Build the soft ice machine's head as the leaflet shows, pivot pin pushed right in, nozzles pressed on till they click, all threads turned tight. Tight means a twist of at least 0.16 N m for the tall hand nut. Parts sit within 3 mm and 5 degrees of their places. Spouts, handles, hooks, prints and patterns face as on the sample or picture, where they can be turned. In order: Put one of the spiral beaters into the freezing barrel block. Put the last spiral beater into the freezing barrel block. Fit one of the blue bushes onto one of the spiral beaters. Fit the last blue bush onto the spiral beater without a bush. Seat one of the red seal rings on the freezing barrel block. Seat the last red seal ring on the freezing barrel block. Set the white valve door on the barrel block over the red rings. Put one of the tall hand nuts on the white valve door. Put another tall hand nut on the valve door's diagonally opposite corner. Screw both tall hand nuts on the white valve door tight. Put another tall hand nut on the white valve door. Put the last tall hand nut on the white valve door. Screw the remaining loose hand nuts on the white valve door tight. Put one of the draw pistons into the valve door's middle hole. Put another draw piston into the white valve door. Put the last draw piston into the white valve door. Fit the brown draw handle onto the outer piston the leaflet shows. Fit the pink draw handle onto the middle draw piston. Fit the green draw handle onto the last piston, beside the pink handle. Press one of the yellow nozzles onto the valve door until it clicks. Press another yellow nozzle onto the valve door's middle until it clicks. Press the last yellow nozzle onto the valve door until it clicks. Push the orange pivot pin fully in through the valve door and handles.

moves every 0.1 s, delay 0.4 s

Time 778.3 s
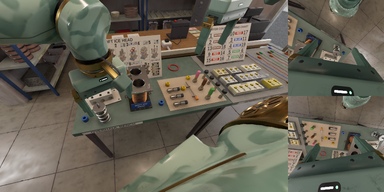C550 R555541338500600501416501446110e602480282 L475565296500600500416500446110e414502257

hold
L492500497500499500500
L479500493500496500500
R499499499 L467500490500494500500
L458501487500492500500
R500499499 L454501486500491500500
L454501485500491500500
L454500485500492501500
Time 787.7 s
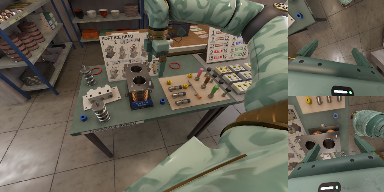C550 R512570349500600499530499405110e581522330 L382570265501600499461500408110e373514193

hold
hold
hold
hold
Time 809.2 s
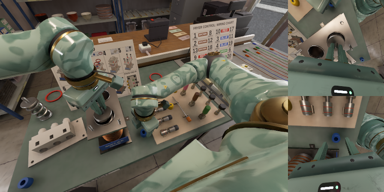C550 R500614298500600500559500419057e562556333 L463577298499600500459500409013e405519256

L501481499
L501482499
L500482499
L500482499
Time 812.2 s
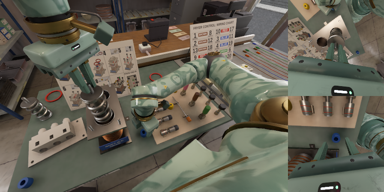C550 R500614298500600500559500419057e562556333 L462551299499600501459500409013e408502251

L500503499
L500504499
L500504499
hold
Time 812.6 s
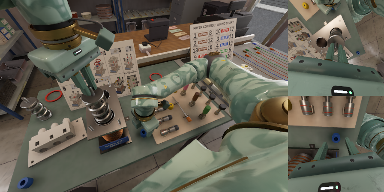C550 R500614298500600500559500419057e562556333 L462554299499600501459500409013e408504252

L501499499
hold
hold
L500513499
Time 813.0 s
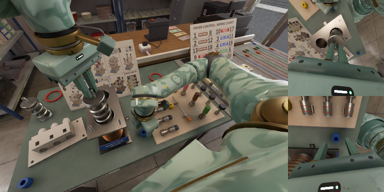C550 R500614298500600500559500419057e562556333 L462556299499600501459500409013e407506252

L500527500
L499532500
L500531500
L500531500
L500531499
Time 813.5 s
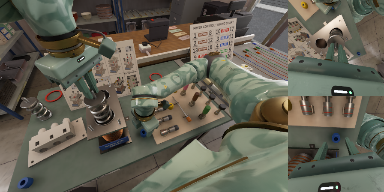C550 R500614298500600501559500419057e562556333 L462559299499600501459500409013e407507253

L500532500500501500500
L500531500
L500523500e498519502
L500515500e500514502
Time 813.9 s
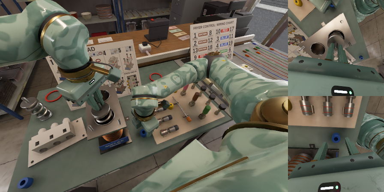C550 R500614298500600500559500419057e562556333 L462574299499600501459500409013e405516255

L500507500e499506500
Le500501500
hold
hold
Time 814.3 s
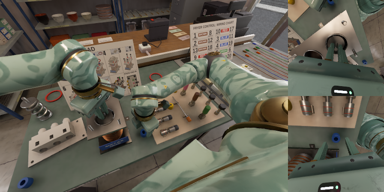C550 R500614298500600501559500419057e562556333 L462588299500600501458500409013e404525256

L500499499
L500500498500499501500
L501502498
L501503499
L500498499
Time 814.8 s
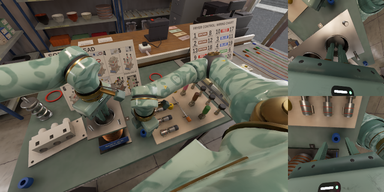C550 R500614298500600500559500419057e562556333 L462590299500600500458500409013e404527257

hold
hold
hold
hold
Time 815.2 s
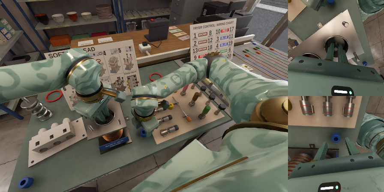C550 R500614298500600501559500419057e562556333 L462591299499600500459500409013e404528257

hold
L501499500
L501501500501500500500
L501502499
L501503499
L501503500
hold
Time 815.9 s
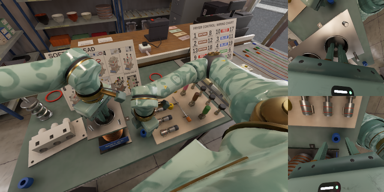C550 R500614298500600500559500419057e562556333 L462591299499600500459500409013e404528257

hold
L500499500500500500500
hold
hold
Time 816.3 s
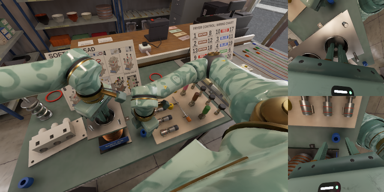C550 R500614298500600501559500419057e562556333 L462591299499600501459500409013e405528257

hold
L501500499500500500512
hold
hold
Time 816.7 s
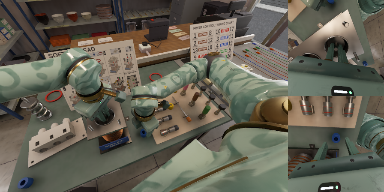C550 R500614298500600500559500419057e562556333 L462591299499600501459500409013e405527257

L500499500
hold
L500496499501500500500
L501491499
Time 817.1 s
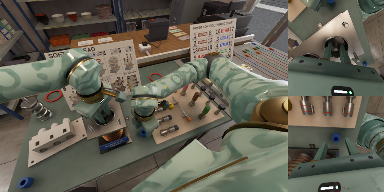C550 R500614298500600501559500419057e562556333 L462591299499600500459500409025e405528257

L501484499
L500478499
L500475499
L499476499
L483485503500500501500
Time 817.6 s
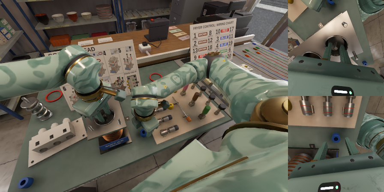C550 R500614298500600500559500419057e562556333 L463587299499600501459501409025e404525257

L462495509501500502518
L451501512502500503500
L450503512502499504500
L450502512501499504500
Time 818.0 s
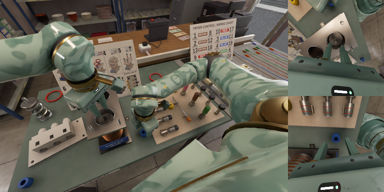C550 R499614298500600500559500419057e562556333 L459578299498600502459501409025e403519254

L450502513502500504500
L450502513502500504500
L450502512502500504500
L451501512502500504500
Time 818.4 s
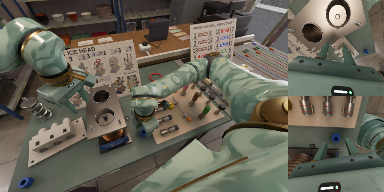C550 R500614298500600500559500419057e562556333 L440579304494600504460501409043e397518249

L451501512502500504500
L451502512502500504500
L450502513502500504500
L450502513502499504500
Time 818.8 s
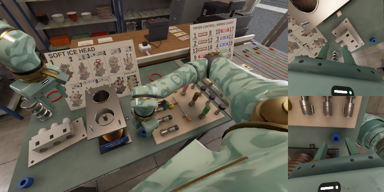C550 R500614298500600501559500419057e562556333 L417580310489599506459501409043e391517243

L451502513502499504500
L451502512502500504500
L452502512502500504500
L461501510
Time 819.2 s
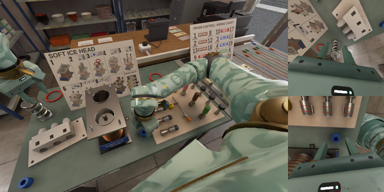C550 R500614298500600501559500419057e562556333 L392581316482598509460501408043e389519240

L473501508501500502500
L486500505
L496500501
hold
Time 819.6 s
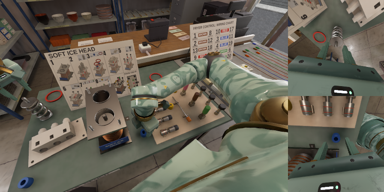C550 R500614298500600501559500419057e562556333 L372582321478597510460501408043e391522243

hold
hold
hold
hold
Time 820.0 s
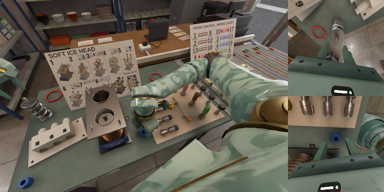C550 R500614298500600501559500419057e562556333 L368582322477597511460501408043e392523245

L501498500
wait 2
L500500500
hold
L500504500
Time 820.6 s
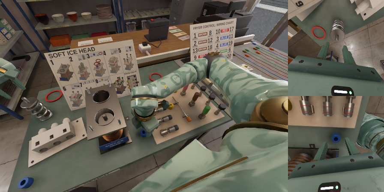C550 R500614298500600500559500419057e562556333 L368582322477597511460501408043e392523245

L499513499501500501500
L497521499
L498524499
L499522500
L500516500
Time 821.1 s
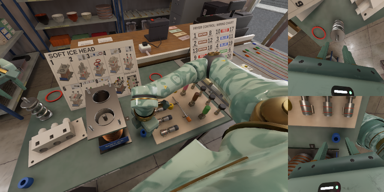C550 R500614298500600500559500419057e562556333 L367585322476596511460501408043e391524245

L500509500
L500504500
hold
L501499499
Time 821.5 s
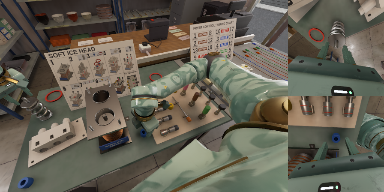C550 R500614298500600500559500419057e562556333 L367594322476596511460501408043e391530245

L501499499500501500460
L500499499500500500460
L500499500500500500462
hold
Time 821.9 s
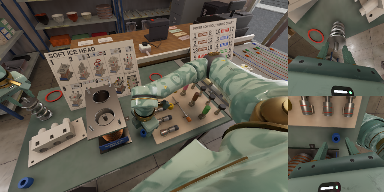C550 R500614298500600500559500419057e562556333 L367596322476596512460501408043e391530245

hold
hold
hold
hold
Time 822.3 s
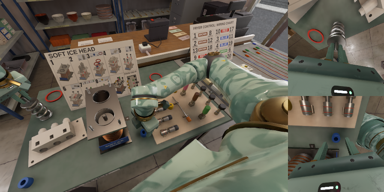C550 R500614298500600500559500419057e562556333 L367596322476596511459500409013e391530245

L500488500
L502475500
L510462499500501500500e499482496
L519454498500502501500
L522450499500503501500
L522452499500503500500
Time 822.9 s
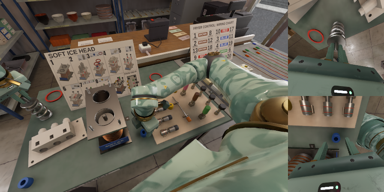C550 R500614298500600500559500419057e563556333 L367592322476596511459501409013e391527245

L523453500500503500500
L522452500501503500500
L523452499501503500500
L524453499500503500500
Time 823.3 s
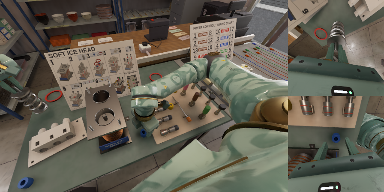C550 R500614298500600500559500419057e562556333 L373576322476596512457500410013e392519243

L527455499500503500500
L531460500500503500500
L537466500500503500500
L543474500501503500500
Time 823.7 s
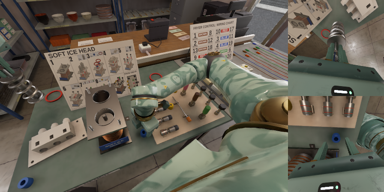C550 R500614298500600500559500419057e562556333 L384553322477596513452500412013e397504243

L547484499501503501500
L550492499500503500500
L550497500499503500500
L551499500500503500500
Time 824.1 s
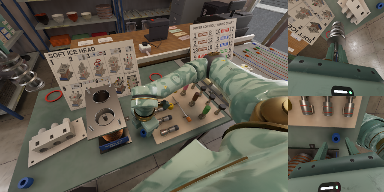C550 R500614298500600500559500419057e562556333 L396538322478597513449500414013e403497244

L551499499500503500500
L550499499500503500500e519499512
L550501499500503500500
L548506500500503500500
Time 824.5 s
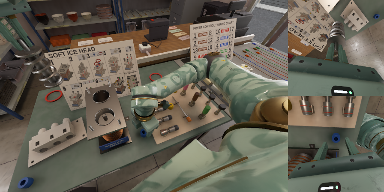C550 R500614298500600500559500419057e562556333 L418534323478596515445500416013e410493246

L538519500500503500500
L527530500500503500500
L513530499500503500500
L504522499
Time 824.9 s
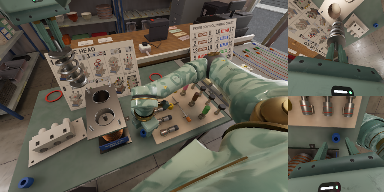C550 R500614298500600500559500419057e562556333 L443536323479596516441500419013e421493253

L500510499
L500502499
hold
hold
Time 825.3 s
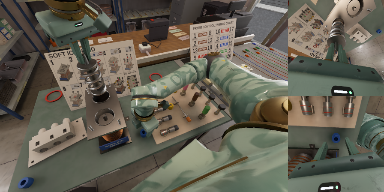C550 R500614298500600500559500419057e562556333 L453548323479596517437500422013e421498256

hold
hold
L500498499
L499498499
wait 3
L501499499
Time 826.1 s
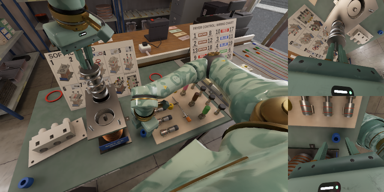C550 R500614298500600500559500419057e562556333 L453550323479596517437500422013e420499256

L500501499500501500500
L499503499
L499504500
L500504500499500500500
L500504499
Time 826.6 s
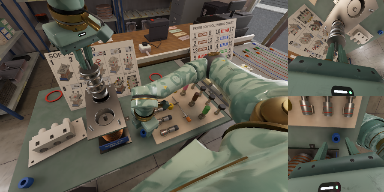C550 R500614298500600500559500419057e562556333 L453550323480596517437500422013e420499256

L500504499
L500503499
L500503499
L501504499
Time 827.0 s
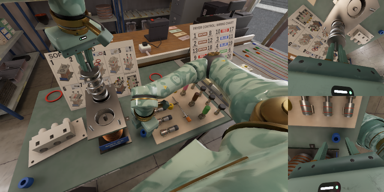C550 R500614298500600500559500419057e562556333 L452553324480597516437500423013e420501257

L501504499
L500503499
hold
hold
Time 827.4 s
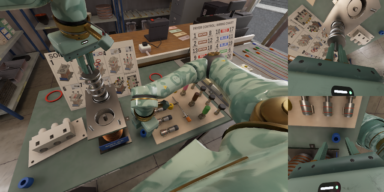C550 R500614298500600500559500419057e562556333 L452555323480597516437500423013e419502257

L501512500
L501527500
L500533500e493522506
L500532500
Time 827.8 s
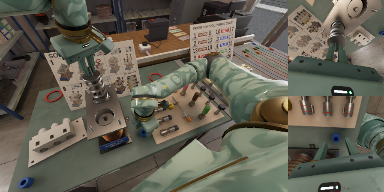C550 R500614298500600500559500419057e562556333 L452557323480597516437500423013e419502258

L500531499
L500531499500500501500
L500531500
L501530500
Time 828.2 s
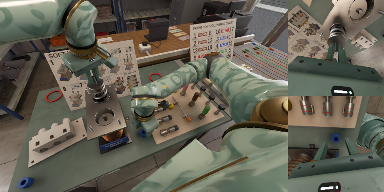C550 R500614298500600500559500419057e562556333 L452571324480597516436500423013e417511260

L501523499
L500515499501500500500
L500507499
hold
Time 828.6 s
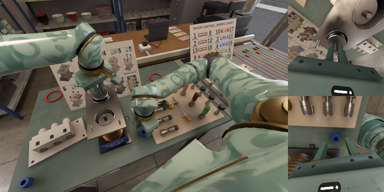C550 R500614298500600500559500419057e562556333 L452584324479596516437499423013e416517262

hold
hold
L501499499
L501500498
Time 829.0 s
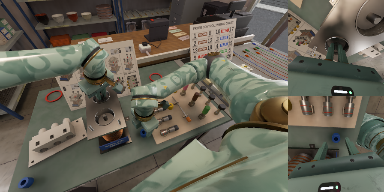C550 R500614298500600500559500419057e562556333 L452590324479596517436500423013e415522263

L501502497499500500500
L501503498
L501504499
L501504500
L500504499
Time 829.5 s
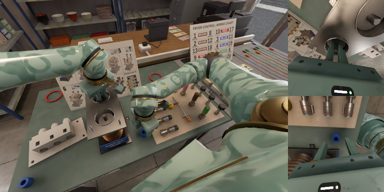C550 R500614298500600500559500419057e562556333 L452591323479596517436500423013e415523263

L500498499
hold
hold
hold
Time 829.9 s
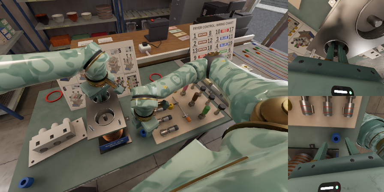C550 R499614299500600501559501419057e562556334 L453593324479596517436500423013e416524263

hold
hold
L500499500500500500512
hold
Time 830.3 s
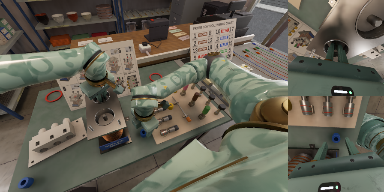C550 R500614298500600500559500419057e562556333 L453593323479596516436499423013e416524263

hold
hold
L500498499
L501491499
L501484499
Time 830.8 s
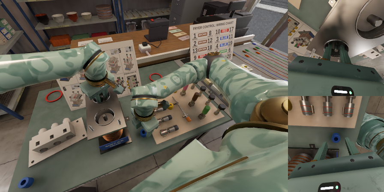C550 R500614298500600501559500419057e562556333 L452593323479596516436499423025e416524263

L501478499
L500476499
L500475499
L495480493
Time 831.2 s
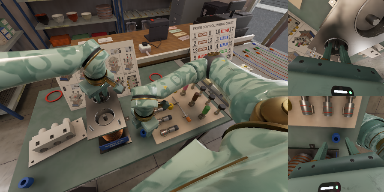C550 R500614298500600500559500419057e562556333 L453590323479596516436499423025e416522263

L482489479499500499500
L471497466498500497532
L467501461498500497500
L467504462497500497500
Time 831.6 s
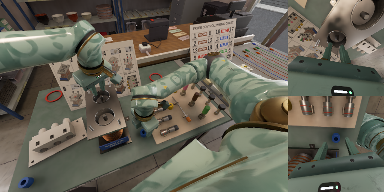C550 R500614298500600500559500419057e562556333 L452580323479596516436499423025e416516262

L469508463497499497500e464507468
L469513463497499497500e466512467
L469518464497500498500
L470521465497500498500
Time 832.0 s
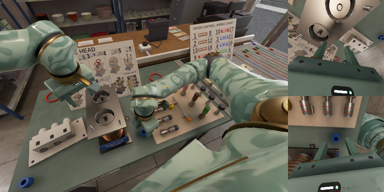C550 R500614298500600500559500419057e563556333 L439579307484598514436500423057e398513248

L471522466497500497500
L472523466497500497500
L472524466498500498500
L472524467498499498500
